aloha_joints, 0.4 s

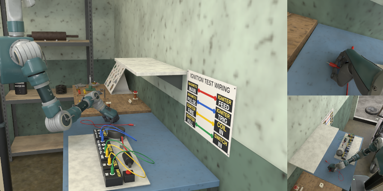R joints 14 12 -35 96 -12 -73 81, 550 -42 -5, 19 28 -94, 80 -60 -2, 0, tips 17 35 105, 19 57 107, 7 43 65, -9 40 59, -21 40 53. Torso joints 758. Base. Camera -232 -1448 584, 57 78 -25, 81 -59 2
[0.245, 0.208, -0.605, 1.673, -0.217, -1.279, 1.416, 0.00, 0.017, 0.035, 0.105, 0.019, 0.057, 0.107, 0.007, 0.043, 0.065, -0.009, 0.040, 0.059, -0.021, 0.040, 0.053, 0.758, 0.000, 0.000, 0.000]

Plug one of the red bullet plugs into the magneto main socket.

[0.202, 0.317, -0.632, 1.843, -0.233, -1.331, 1.340, 0.00, 0.019, 0.041, 0.102, 0.020, 0.051, 0.104, 0.007, 0.044, 0.063, -0.010, 0.041, 0.057, -0.021, 0.040, 0.052, 0.757, 0.000, 0.000, 0.000]
